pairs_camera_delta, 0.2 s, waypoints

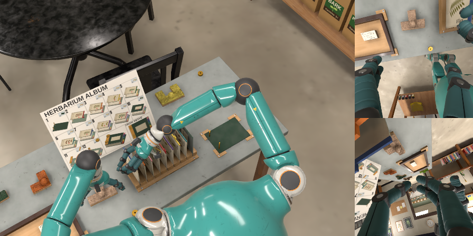R -203 179 1571, -71 65 27, 25 59 -77, 10, tips 0 -14 145, 12 13 147, -12 13 147. L -265 264 1489, 2 56 83, 95 -27 16, 126, tips 0 75 145, 12 -74 147, -12 -74 147. Base. Camera 1620, -3 -55 -83

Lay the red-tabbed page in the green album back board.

R: position x=+21 y=-2 z=+21 rotation rx=-2.7 ry=+14.3 rz=-4.0 grip=+1 thumb thumb_x=+0 thumb_y=+0 thumb_z=+0 index index_x=+0 index_y=+0 index_z=+0 middle middle_x=+0 middle_y=+0 middle_z=+0 | L: position x=+0 y=+0 z=+0 rotation rx=-0.1 ry=+0.0 rz=+0.0 | base forward=+0 left=+0 turn_left=+0.0
